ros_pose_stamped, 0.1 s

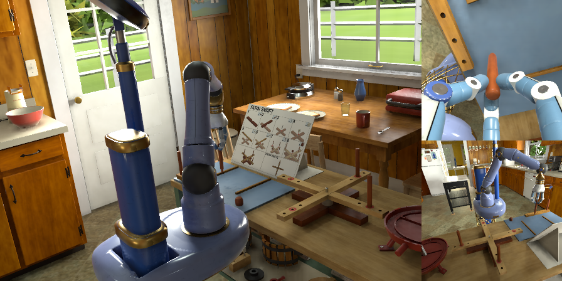R 391 341 991, 0 1 -100, 68 -73 -1, 9, tips 0 -12 146, 12 7 146, -10 5 146. Base. Camera -651 -1132 1617, 53 79 -31, 80 -59 -11
pose: {position: {x: 0.3909, y: 0.3413, z: 0.9906}, orientation: {x: -0.931, y: -0.365, z: 0.000, w: 0.004}}
gripper: {position: 0.0093}
thumb: {thumb_x: 0.0000, thumb_y: -0.0123, thumb_z: 0.1459}
index: {index_x: 0.0125, index_y: 0.0071, index_z: 0.1458}
middle: {middle_x: -0.0101, middle_y: 0.0052, middle_z: 0.1459}
base: {forward: 0.0000, left: 0.0000, turn_left: 0.000}

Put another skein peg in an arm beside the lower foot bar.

pose: {position: {x: 0.4135, y: 0.2934, z: 0.9953}, orientation: {x: -0.931, y: -0.364, z: 0.002, w: 0.000}}
gripper: {position: 0.0079}
thumb: {thumb_x: 0.0000, thumb_y: 0.0060, thumb_z: 0.1355}
index: {index_x: -0.0114, index_y: -0.0068, index_z: 0.1281}
middle: {middle_x: 0.0141, middle_y: -0.0081, middle_z: 0.1286}
base: {forward: 0.0001, left: -0.0001, turn_left: 0.000}
